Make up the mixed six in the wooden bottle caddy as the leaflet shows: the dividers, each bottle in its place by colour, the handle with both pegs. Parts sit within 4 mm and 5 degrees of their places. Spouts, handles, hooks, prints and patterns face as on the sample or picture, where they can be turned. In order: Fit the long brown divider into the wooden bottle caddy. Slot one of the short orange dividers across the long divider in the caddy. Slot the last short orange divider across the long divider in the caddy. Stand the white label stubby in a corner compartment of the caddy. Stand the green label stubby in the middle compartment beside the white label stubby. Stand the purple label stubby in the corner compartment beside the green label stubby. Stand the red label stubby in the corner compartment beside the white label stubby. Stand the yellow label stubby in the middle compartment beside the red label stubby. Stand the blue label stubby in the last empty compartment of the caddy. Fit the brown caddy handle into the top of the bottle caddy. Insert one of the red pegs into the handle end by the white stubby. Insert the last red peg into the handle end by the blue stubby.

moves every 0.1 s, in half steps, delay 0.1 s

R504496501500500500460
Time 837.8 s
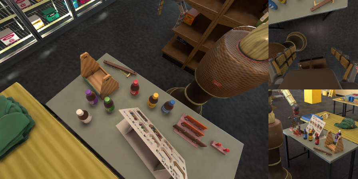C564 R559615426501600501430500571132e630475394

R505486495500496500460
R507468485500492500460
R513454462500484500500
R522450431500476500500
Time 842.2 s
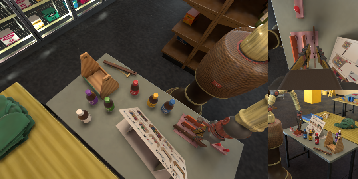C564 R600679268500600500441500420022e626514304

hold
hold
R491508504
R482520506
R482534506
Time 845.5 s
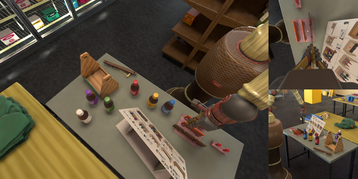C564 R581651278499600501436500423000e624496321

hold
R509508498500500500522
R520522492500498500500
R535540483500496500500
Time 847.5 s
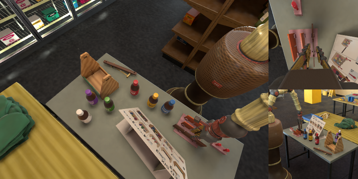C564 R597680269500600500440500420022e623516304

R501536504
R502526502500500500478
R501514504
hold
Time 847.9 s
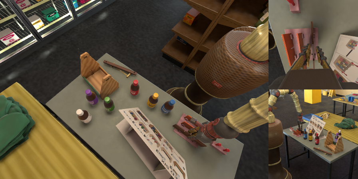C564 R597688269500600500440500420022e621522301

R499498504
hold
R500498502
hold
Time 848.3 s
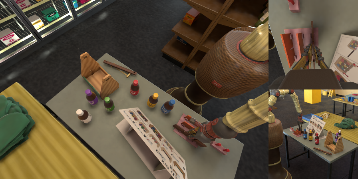C564 R597689269500600500440500420006e621523301

hold
hold
hold
R500476502
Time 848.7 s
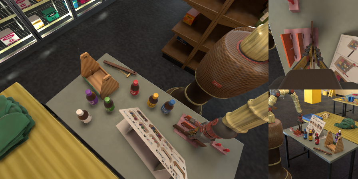C564 R597689269500600500440500420005e621523301

R499454504
R492424506
R485408513500502500500
R473394518
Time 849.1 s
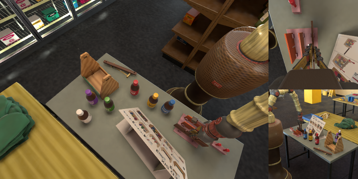C564 R596682269500600500440500420005e623517304

R464390524
R454388529500502498500
R452390530
R450390530500502500500
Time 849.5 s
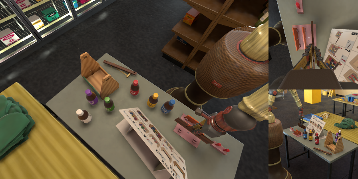C564 R591664273500600500439500421005e625501315

R452390530502502500500
R450390530502502500500
R450392530
R448392529500502500500
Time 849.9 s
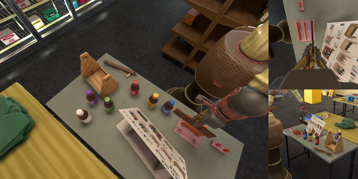C564 R580639279500600500438500422005e628489327

R448392531
R450394530500502500500
R455404527502502500500
R466424521502502500500
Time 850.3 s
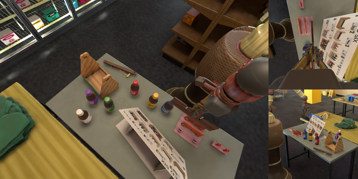C564 R571621284500600500437500423005e631481337

R476448515
R488474508
hold
hold
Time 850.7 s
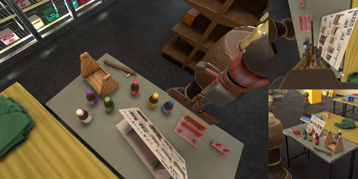C564 R564607288500600500436500423005e633477341

hold
R503496503
hold
hold
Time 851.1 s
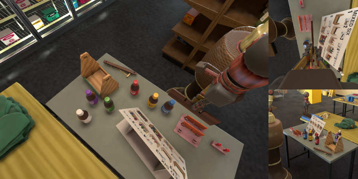C564 R564607288500600500436500423005e633477341

R503496503
hold
hold
hold
B500498500
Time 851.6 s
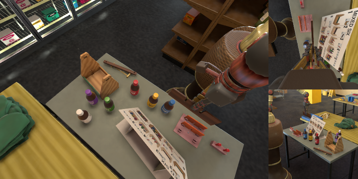C564 R565607288500600500436500423005e633477341

B502492501
B503484503
B505475505
B507466506
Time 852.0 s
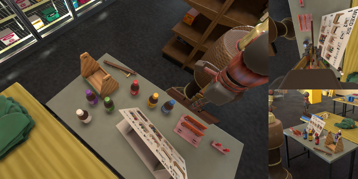C564 R562607289500600501436500423005e631477343

B509457508
B511450509
B512444510
B513438511
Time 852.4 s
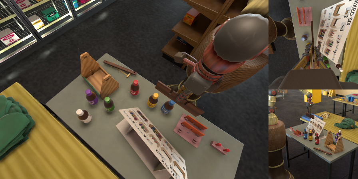C564 R549607297500600500438500422005e618477351

B514433512
B515430512
B515428513
B516426513
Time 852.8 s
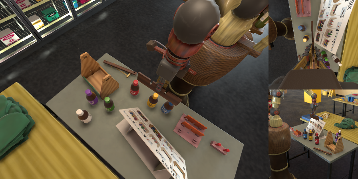C564 R529607308500600500441500420005e596477363

R502496502 B516425513
B516426513
B515429513
B514433512
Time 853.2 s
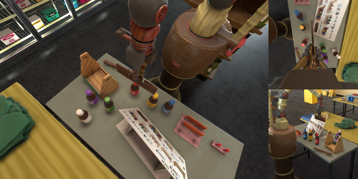C564 R506607319500600500444500417005e572477377

B513437511
B512442510
B511448509
B509455508
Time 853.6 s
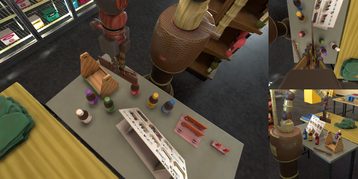C564 R486607328500600500446500416005e550477388

B508463507
B506472505
B504481503
B502490502
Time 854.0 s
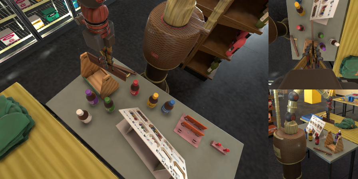C564 R475607333500600500448500415005e537477395

hold
hold
hold
hold
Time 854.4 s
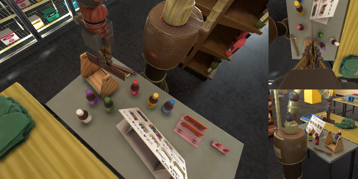C564 R475607333500600500448500415005e535477396

hold
R487496520500502500500
R479488530500504500500
R482458527500508500500
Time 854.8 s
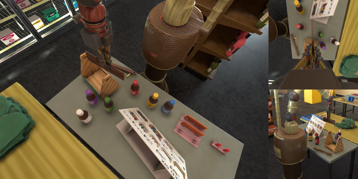C564 R474607334500600501448500415005e534477396

R493430513500510500500
R501426504500508500500
R504448501
R502472498500502500500
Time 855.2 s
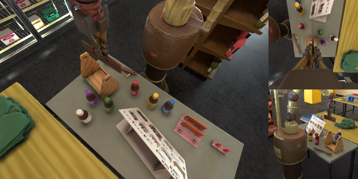C564 R472596337500600500443500418005e537474401

hold
R500498502
hold
hold
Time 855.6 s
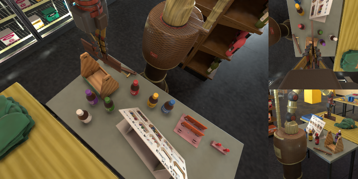C564 R472594336500600500442500418005e538473401

hold
hold
R502504502e494512492
R502518502e494524492
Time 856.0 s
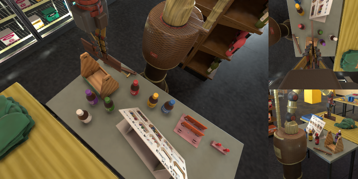C564 R472594337500600500442500419005e538473401

R502534502e494540492
R502544502e492548492
R502550502e492552490
R502548502e492550492
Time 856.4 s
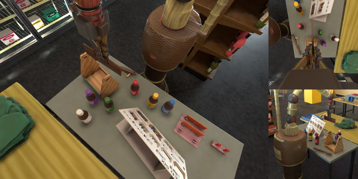C564 R472602337500600500442500419005e537479401

R501544504e494550492
R499540504e493548494
R500538502e494548492
R502538502e494548492
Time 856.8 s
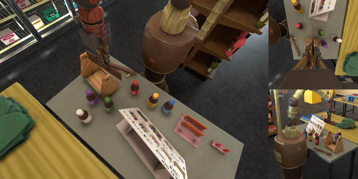C564 R472612337500600500442500418005e537488401

R502538502e495548493
R502540502e495548495
R500540502e494548492
R502540502e494548492
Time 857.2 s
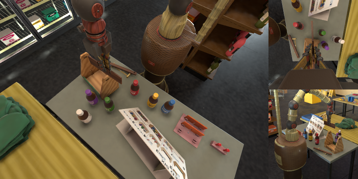C564 R472620337500600500442500418005e537497401

R502534502e495546495
R502526502e498544498
hold
hold
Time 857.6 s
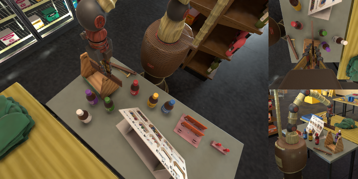C564 R472627337500600500442500419005e537506401

hold
hold
hold
hold
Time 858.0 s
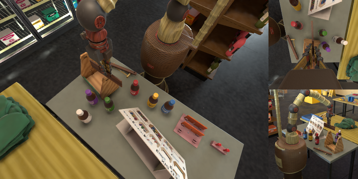C564 R472627337500600500442500419005e538506401

R493494511500506500500
R484490523500512500500
R473484537500522500500
R465482547500528500500
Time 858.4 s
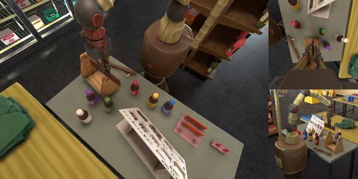C564 R470626339500600500438500422005e537506402

R459482554500532500500
R454490557500534500500
R452500557502536500500
R455510555502536500500
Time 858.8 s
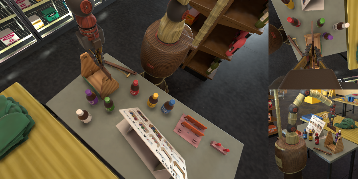C564 R462624348500600500424500436005e536505406

R460520550502534500500
R468526542500530500500
R479528528500522500500
R488524516500516502500
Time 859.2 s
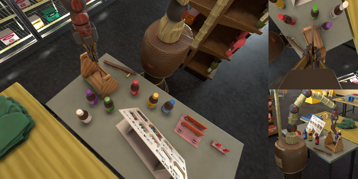C564 R453629359501600500410501457005e531507408

R496512507
hold
R504496501
hold
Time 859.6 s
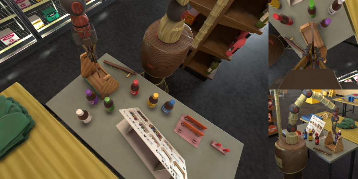C564 R452632361500600500408500462005e529508408

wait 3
R502496500
hold
hold
R493506503502500498500
R486520507
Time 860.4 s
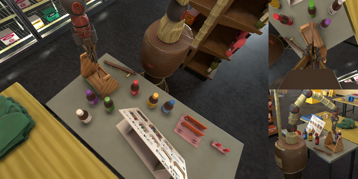C564 R452632360500600500408500462005e529508408

R487550505
R495574503
R503598503500494502500
R503602503500486502500
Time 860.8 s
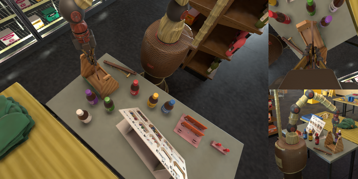C564 R450641361502600501408502462005e523512405

R505596503500474502500
R503580503500466502500
R503566503500462502500
R504554501500464502500
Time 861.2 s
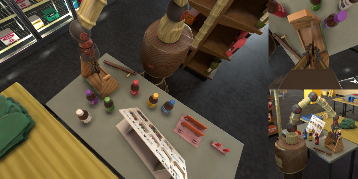C564 R450661361501600502415502447005e516520401

R504540501500472502500
R503526503500480502500
R502510502
R503500503500496500500
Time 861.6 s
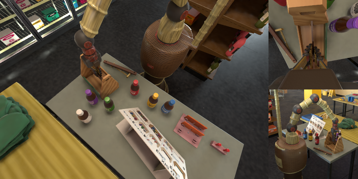C564 R450670361500600501427501431005e512524398

R502496500
hold
hold
R502506500
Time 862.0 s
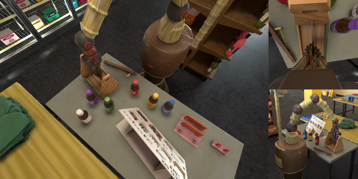C564 R450671361500600501429501430005e512525398

R504516501
R503526503
R502526500
R502528500
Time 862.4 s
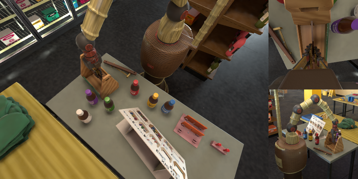C564 R450674361500600502429501430005e510526397

R502528500
R502518500
hold
hold
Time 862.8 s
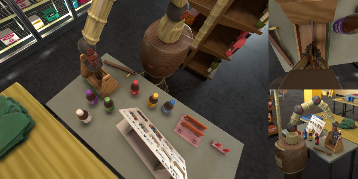C564 R450680361500600502429501430005e508530395

hold
hold
R502514502
R502530502
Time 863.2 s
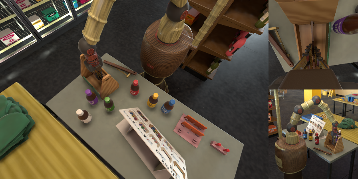C564 R450680361500600501429501430005e508530395

R503538503
R502532500498500500516
R503520503
hold
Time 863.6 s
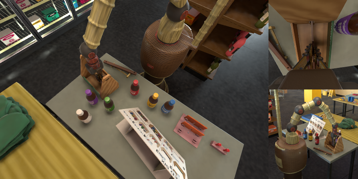C564 R450687361501600501429501430005e505534394

R502498500
hold
hold
hold
